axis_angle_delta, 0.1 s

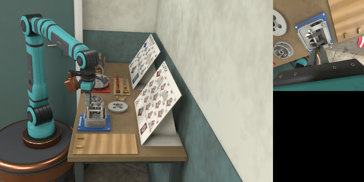R 347 -494 116, 0 0 -100, -29 -96 0, 13. Camera 265 -1710 776, 23 87 -44, 97 -22 7

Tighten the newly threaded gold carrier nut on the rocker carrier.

position: -0.2 0.1 0.0; rotation: 0.02 0.07 -1.00 8.7; gripper: 0.0
